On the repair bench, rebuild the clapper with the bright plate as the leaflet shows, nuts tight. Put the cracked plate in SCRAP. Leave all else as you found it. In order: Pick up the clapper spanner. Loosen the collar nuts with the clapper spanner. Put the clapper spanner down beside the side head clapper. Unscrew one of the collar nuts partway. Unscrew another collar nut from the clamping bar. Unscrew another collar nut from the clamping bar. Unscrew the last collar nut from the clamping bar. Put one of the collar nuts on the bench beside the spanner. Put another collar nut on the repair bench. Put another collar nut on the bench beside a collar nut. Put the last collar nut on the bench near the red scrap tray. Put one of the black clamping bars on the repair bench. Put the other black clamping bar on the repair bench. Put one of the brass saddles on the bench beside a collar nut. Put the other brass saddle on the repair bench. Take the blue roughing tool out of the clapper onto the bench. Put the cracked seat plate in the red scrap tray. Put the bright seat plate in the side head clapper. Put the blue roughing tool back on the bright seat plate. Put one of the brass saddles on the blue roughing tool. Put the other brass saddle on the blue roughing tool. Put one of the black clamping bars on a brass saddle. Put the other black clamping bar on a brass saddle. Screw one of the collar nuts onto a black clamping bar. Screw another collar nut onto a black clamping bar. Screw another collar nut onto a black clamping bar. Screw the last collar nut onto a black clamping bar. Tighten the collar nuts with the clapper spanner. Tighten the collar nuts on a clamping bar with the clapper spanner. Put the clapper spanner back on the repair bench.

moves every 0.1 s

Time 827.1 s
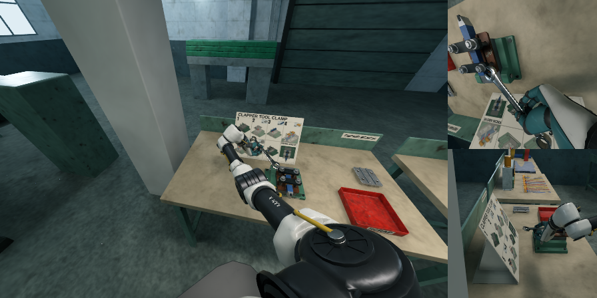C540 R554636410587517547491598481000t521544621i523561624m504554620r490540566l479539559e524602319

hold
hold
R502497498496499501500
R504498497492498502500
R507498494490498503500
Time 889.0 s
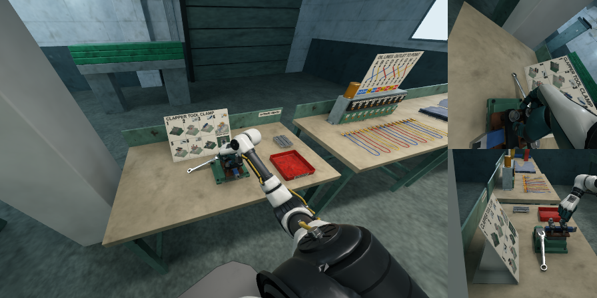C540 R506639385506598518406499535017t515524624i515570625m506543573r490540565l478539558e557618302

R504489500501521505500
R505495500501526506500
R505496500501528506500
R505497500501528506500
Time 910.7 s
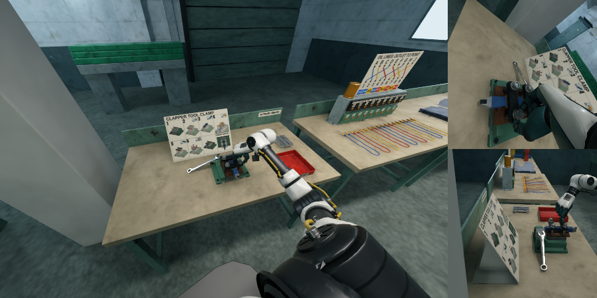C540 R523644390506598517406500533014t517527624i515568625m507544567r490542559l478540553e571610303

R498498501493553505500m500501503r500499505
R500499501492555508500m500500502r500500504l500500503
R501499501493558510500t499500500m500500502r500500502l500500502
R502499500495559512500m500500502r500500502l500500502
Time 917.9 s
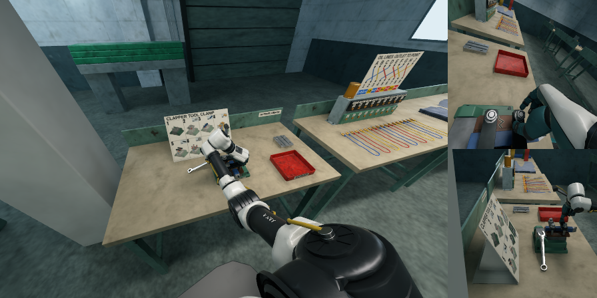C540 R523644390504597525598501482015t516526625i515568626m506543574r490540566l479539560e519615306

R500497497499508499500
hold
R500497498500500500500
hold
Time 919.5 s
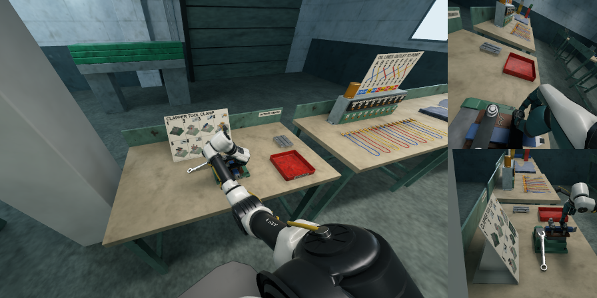C540 R524643390496597524599500514005t515533624i515562626m507544568r490540560l479539555e522618303

R503498499499444500500
R502498500498445498500t502516495m500500497r500501497l500501498
R501498501497445497500
R500497502496444495500i502485495m500500497l500501498
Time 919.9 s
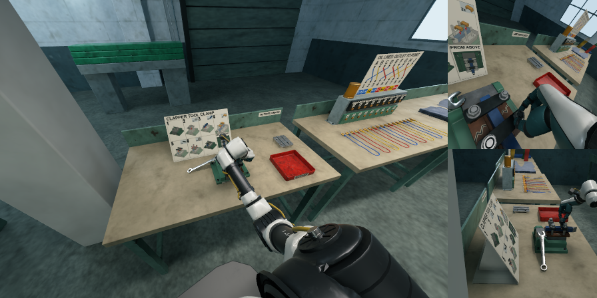C540 R523643390485598512562500578005t516532625i516561625m507544565r490541557l479540552e540626295

R499497502496444493500
R499497501497444490500t500517494m500501498r500501499l500501499
R498497501498444488500
R498498500501444487500
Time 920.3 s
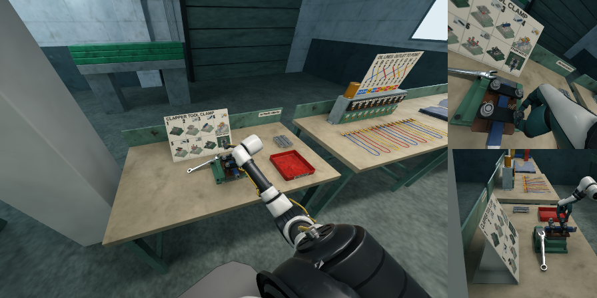C540 R523643390493600500502500600005t516532624i515561625m507545563r490542557l478541551e557622296

R498498500503444488500r499501499
R498498498505444489500
R499498498507445490500
R500498498508446492500
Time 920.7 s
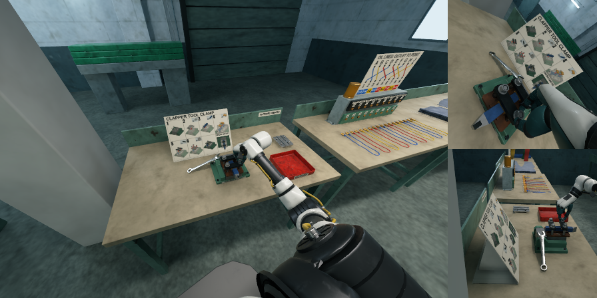C540 R523643390508599510426500567006t516533624i515561625m507545563r490542556l478542551e567616299

R500498498508448494500
R500498499505465497500
R500498500502484500500
R500498500
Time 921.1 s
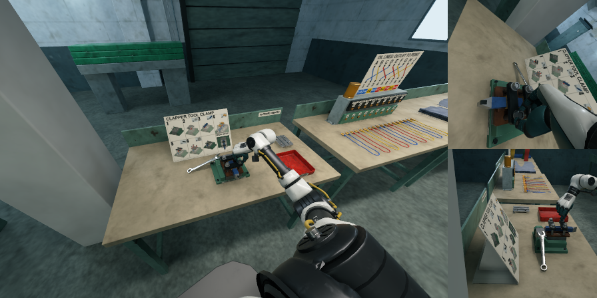C540 R523643390506598519405500532005t516533624i515561625m507545563r490542556l478542551e571610303

hold
R500498500500501500500
hold
hold
Rt499509498i501491498
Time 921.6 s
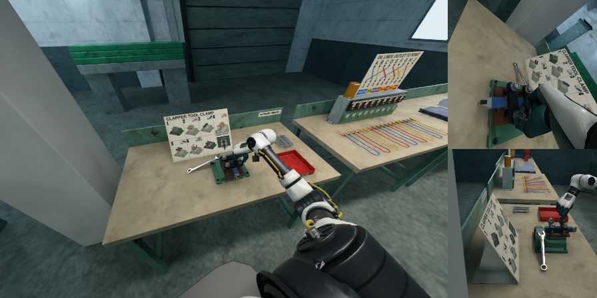C540 R523643390506598519405500532005t516533624i515561625m507545563r490542556l478542551e572610303

Rt500501500i500499500
Rt500498500i500502500
Rt500496500i500504500
Rt500492499i500508499m500500502r500499502l500499501
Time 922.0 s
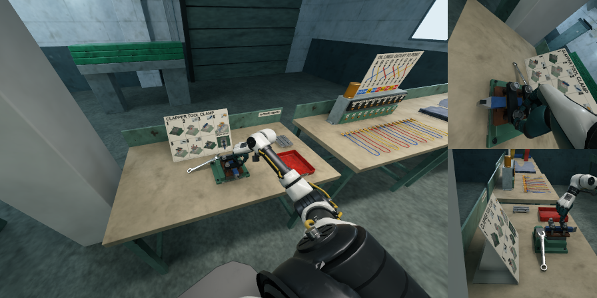C540 R523643390506598519405500532009t516530625i515564626m507545563r490542556l478542551e572610303

Ri500506500m500499505r500499504l500499503
Rt499496500m500498508
Rm500499507r500499506l501498506
R499496499m499500506l501500503
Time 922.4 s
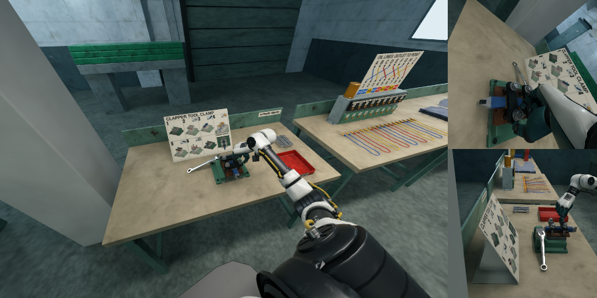C540 R523643390506598519405500532018t515523624i515570626m507543570r490541561l478540555e572610303

R499492499m500500502r500499504l500500503
R500486500499502500500m500500502r500500502l500500502
R502482501498505500500r500500502l501499503
R504482504496511500500l501500501
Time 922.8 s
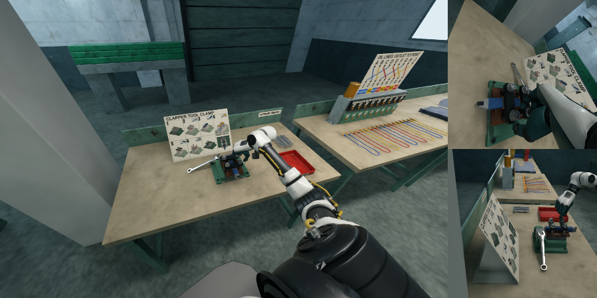C540 R523639390506598517406500535018t515524625i515570626m507543573r490540565l478539559e572609304

R506488507493519501500l501500501
R507494509490525501500
R507496510489527501500
R506495509490527501500
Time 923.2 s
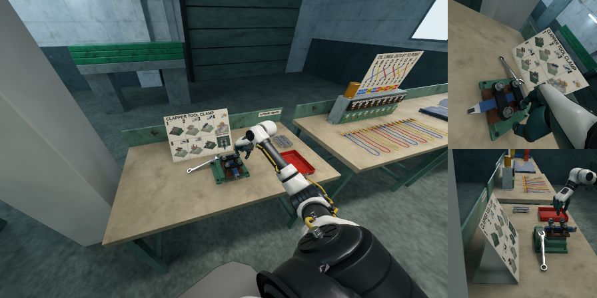C540 R526636393508600503421505561018t515524625i515570626m507543574r490540566l479539560e568608307

R506494508491527501500
R505493507491527501500
R504493506492527501500
R503492506492528501500
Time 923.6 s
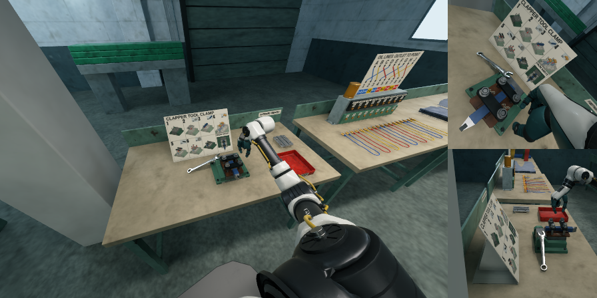C540 R528634396504599488448513584018t515524625i515570626m507543574r490540566l479539560e562608310

R502491506493528501500
R501490505493528501500
R500490504494528500500
R500491504494528500500
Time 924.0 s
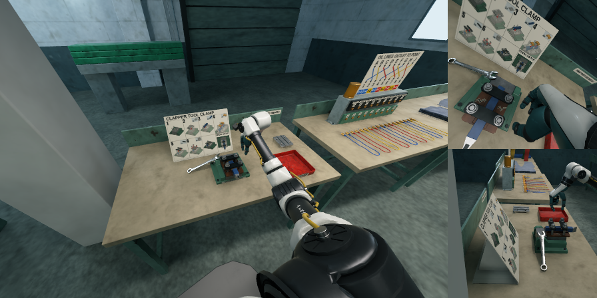C540 R529632398496597478483521596018t515524625i515570626m507543574r490540566l479539560e554608313

R499493504495528500500
R499496504496528500500
R498497503496528499500
R497498502497528498500
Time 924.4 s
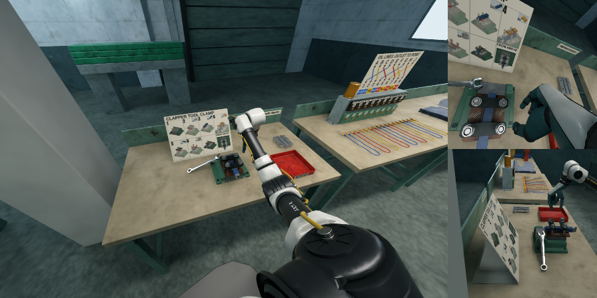C540 R528630400486596475520528594018t515524625i515570626m507543574r490540566l479539560e546606316

R496498502498528498500
R496500501499528498500
R495502502500529497500
R494506501501529496500
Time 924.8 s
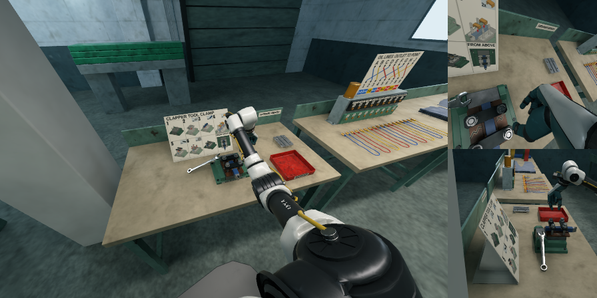C540 R526631402480596480555529579018t515524625i515570626m507543574r490540566l479539560e537605317

R493508501503529496500
R494510500504528496500
R493510500505528495500
R493509500506527494500
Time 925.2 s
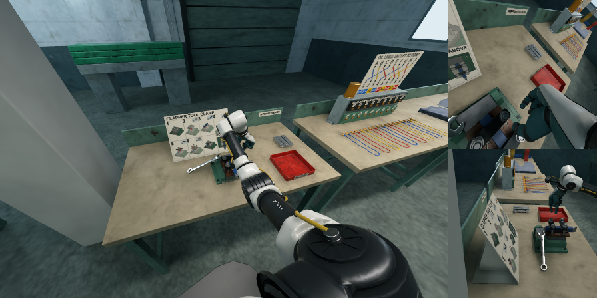C540 R524635403479597492582522552018t515524625i515570626m507543574r490540566l479539560e528605317

R491507500507527494500
R491506499509526493500
R490504499510525493500
R490501498511524493500
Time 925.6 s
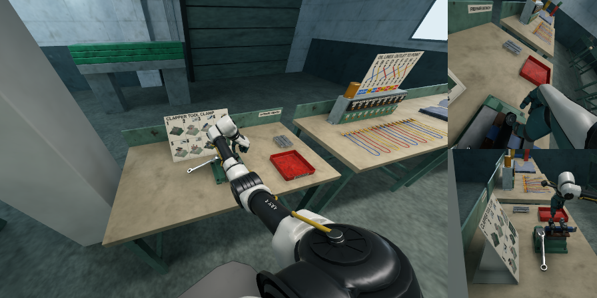C540 R521638404487599507596511526018t515524625i515570626m507543574r490540566l479539560e520603316

R490500498512522493500
R492504498510518493500
R495510498506511496500
R498513498503505498500
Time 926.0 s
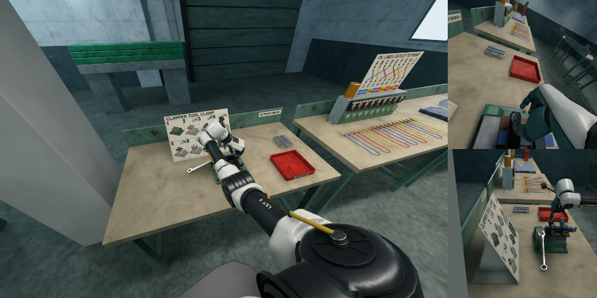C540 R519641405500597523600500498018t515524625i515570626m507543574r490540566l479539560e513601316

R500511499
R500507498
R499502499
hold
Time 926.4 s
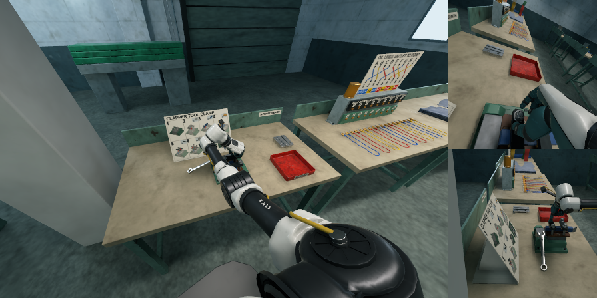C540 R518645405501597524600500497018t515524625i515570626m507543574r490540566l479539560e513601316

hold
R500498498
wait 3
Rt500505500i500495500
Ri500494500
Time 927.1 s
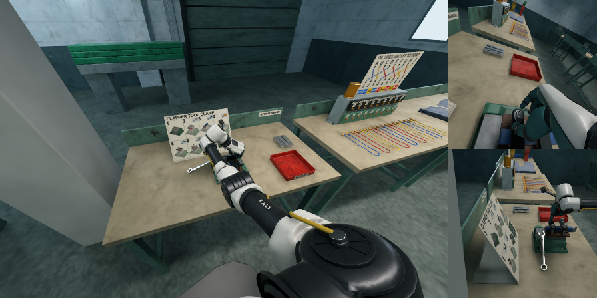C540 R518645405501597524600500497016t515525625i515569626m507543574r490540566l479539560e513601316

Rt500505500i500494500
Rt500505500i500494500
Rt500504500i500494500
Rt500504500i500498500
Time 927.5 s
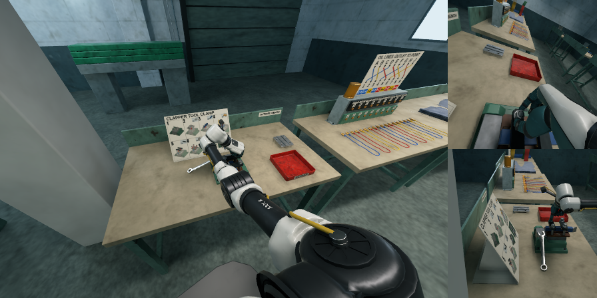C540 R519645405501597524600500497007t515531625i515563626m507543574r490540566l479539560e513601316

Rt500501500i501496499
Rt500507498i501491497r500500499l500500499
Rt501512496i502485495m500500497r500500497l500500497
Rt501516495i503482494
R499498498500499500500m500500497r500500497l501500497
R500497498500487500500m500500497r500500497l501501498
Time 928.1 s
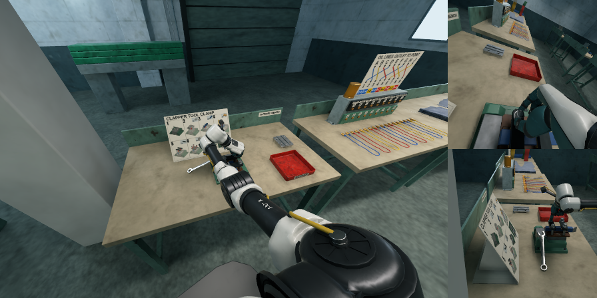C540 R518645405501597524600500498005t515533624i516561626m507543571r490540562l479539556e513601316

R501497499500473500500t501515495m500500497l501501498
R502497499500464500500m500500497r500500497l500500498
R502497499499456500500
R502497500498449499500m500500497r500501497l500500498
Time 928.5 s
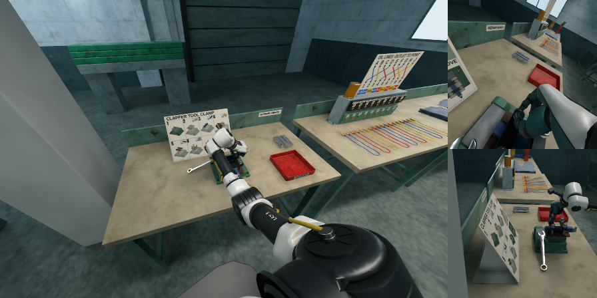C540 R519644405489597520588500548005t515532624i516561626m507543567r490540559l479540554e522614308

R502497501496444498500
R501497501496443495500m500500497r500501498l500501498
R499497501496442493500
R498497501497442490500
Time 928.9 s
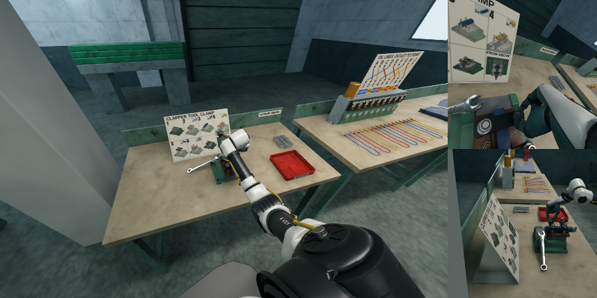C540 R519644405487599504529500596005t516532624i516561626m507544564r490541557l478541552e538619304

R498497500498444488500m500501499r500501499l500501499
R497497499500443487500
R498497498503444488500
R498497498505445489500t502516495m500501499r499502499
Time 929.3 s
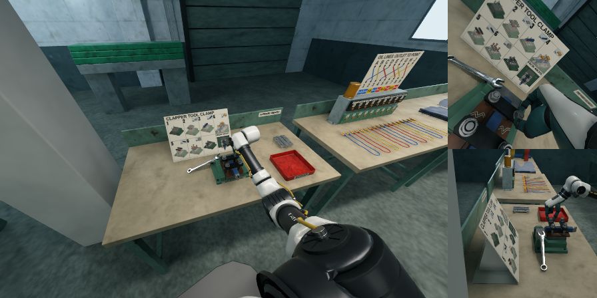C540 R518644405504600502455500589005t516532624i516561626m507545563r490542556l478542551e547615308

R499497497507446491500
R499497496508446492500
R500497496508446495500
R501497497507447497500
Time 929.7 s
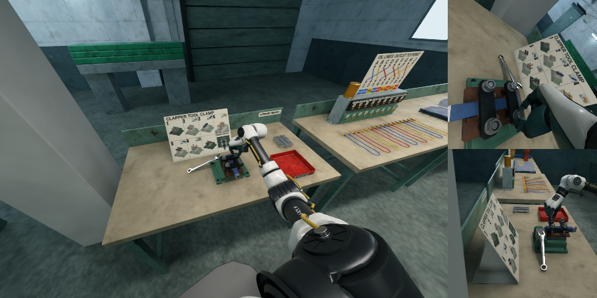C540 R518644405507598517407500537006t517532624i516560626m507545562r490543556l478542551e552609312

R502497497505453499500
R502497498504460500500
R502498498502467500500
R502497498501470500500
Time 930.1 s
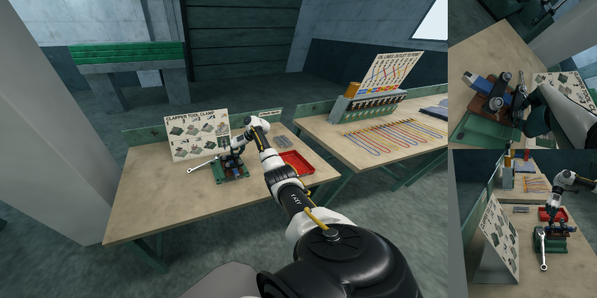C540 R518644405496597523401500485006t518532624i516561626m507545562r490543556l478542551e549599321

R501497498501478500500t498515495
hold
hold
hold
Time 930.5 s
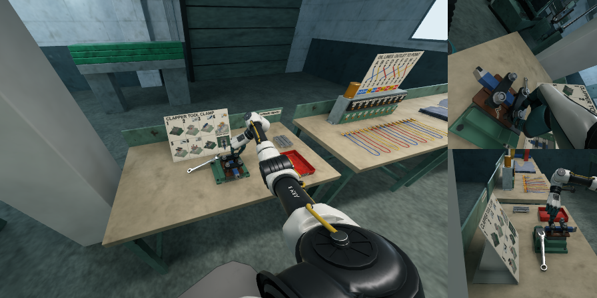C540 R518644405492597523404499470006t518532624i516561626m507545562r490543556l478542551e544592325

R500497498500505499500t498510497i501489496
R500498498500511499500t500502499i500497499
R500498499499523499500t500498500i500501500
R499498499498534500500t501497500i500503500
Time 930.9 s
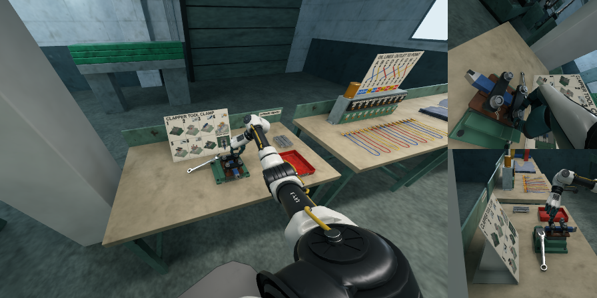C540 R519644405498597523400500491008t517531624i516563626m507545562r490543556l478542551e547598322

R498498498497541500500t500494500i500507500m500500501r500499501l500500501
R498498498495546501500t499494500i499506499m500499505r500498504l500499504
R498498500494550503500t498497500m500499506r500499503l500499503
R498498501493553505500i499500500m500500506r500499506l501498505
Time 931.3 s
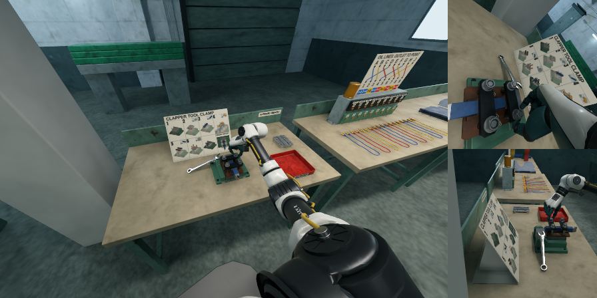C540 R518644405508599513414500552016t516525624i515569625m507544568r490542559l478541554e552609313

R499499501492554507500i500499500m499500506l500500503
R500499500492555509500t499500500m499499505r500500504l500500503
R501499499494556511500r500500502l501500502
R502499499496556512500m500500502r500500502l501500501
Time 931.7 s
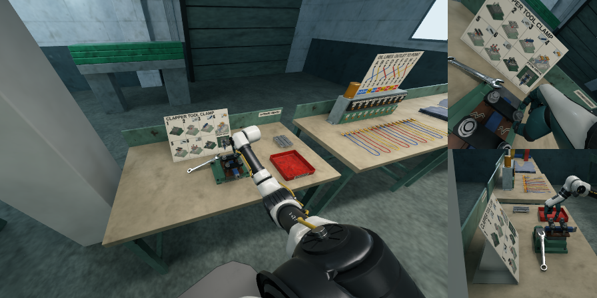C540 R518644405499600500472499596015t515525624i515568625m506543573r490541564l478540558e548615308

R502499498498556512500l501500501
R502499497500558512500
R501499496502558510500r500499501l500499501
R500499496504558508500
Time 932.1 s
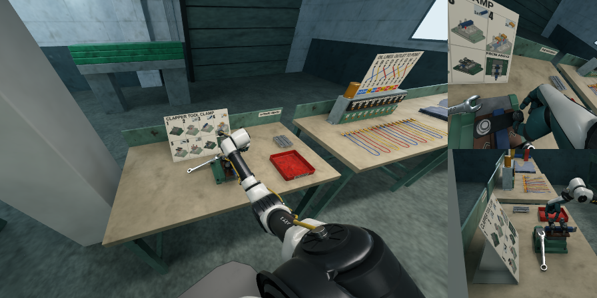C540 R519644405484598508547500588016t515525624i515568625m506544574r490541565l478539559e539618305

R499500496505558506500
R498500496504558503500
R497499496502557501500
R497498497501541500500
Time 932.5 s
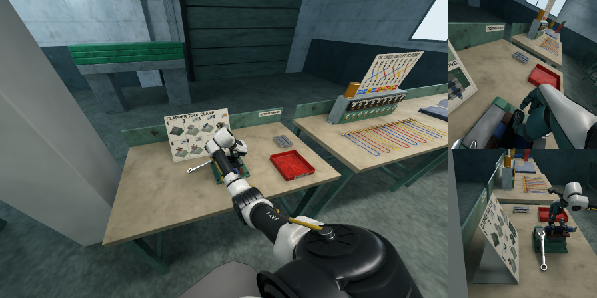C540 R519644405492597523595501531016t515525624i515568625m506544574r490540566l478539559e522614308

R498498497500520499500
hold
hold
hold
